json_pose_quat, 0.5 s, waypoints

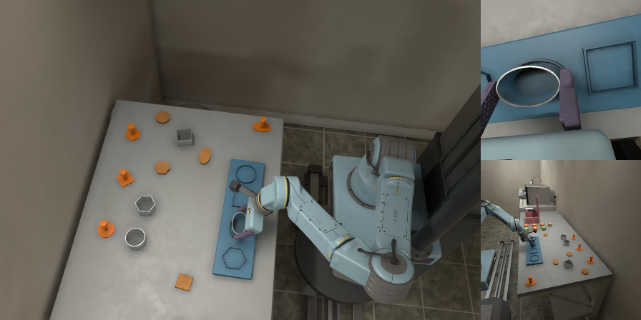R 469 156 49, 55 -3 -83, -4 -100 2, 72. Base. Camera 498 733 1276, -1 -52 -85, -99 -8 6
{"arm": {"position": [0.469, 0.156, 0.049], "rotation": [0.013, 0.957, -0.015, 0.288], "gripper": 0.072}, "base": [0.000, 0.000, 0.000]}

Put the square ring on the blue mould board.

{"arm": {"position": [0.483, 0.135, 0.082], "rotation": [0.008, 0.957, -0.002, 0.290]}}
